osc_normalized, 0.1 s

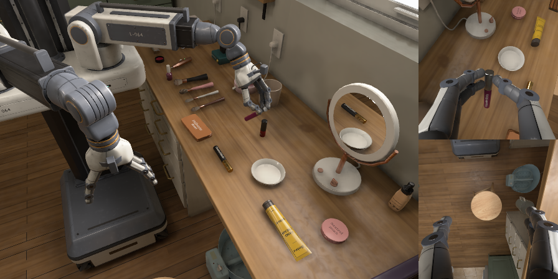R 615 106 958, 0 0 -100, 0 100 0, 126, tips 0 -75 146, 12 74 147, -12 74 147. L 461 586 927, 52 25 -82, 39 -92 -3, 11, tips 0 16 145, 12 -13 147, -12 -12 147. Camera 1086 130 1510, -66 29 -69, 41 91 -2

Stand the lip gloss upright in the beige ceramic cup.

[0.000, 0.000, 0.000, 0.000, 0.000, 0.000, -1.00, 0.000, 0.000, 0.000, 0.000, 0.000, 0.000, 0.000, 0.000, 0.000, -0.098, 0.104, 0.039, 0.047, -0.085, 0.051, 1.00, 0.000, 0.000, 0.000, 0.000, 0.000, 0.000, 0.000, 0.000, 0.000]
